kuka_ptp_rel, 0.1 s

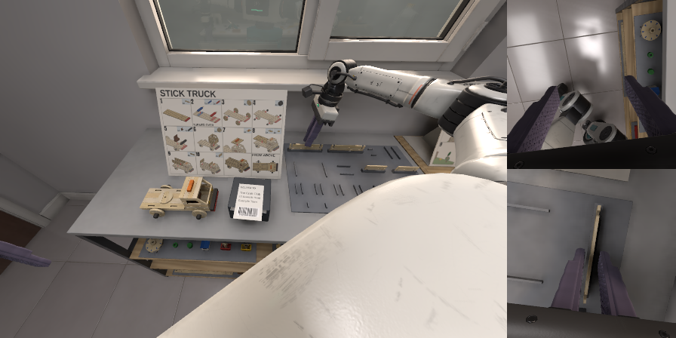R joints 75 76 -79 78 -86 81 -54, 463 -519 61, 8 12 -99, 82 -58 0, 19. L joints 103 65 -95 120 -82 93 -70, 380 280 147, -1 1 -100, 82 -57 -1, 86. Torso joints 268. Base. Head -33 49. Camera 135 -43 499, 55 -36 -75, -55 -84 0

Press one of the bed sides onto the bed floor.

R: PTP_REL {A1 -0.60, A2 -0.16, A3 -0.20, A4 -0.09, A5 -0.03, A6 -0.83, A7 0.24}
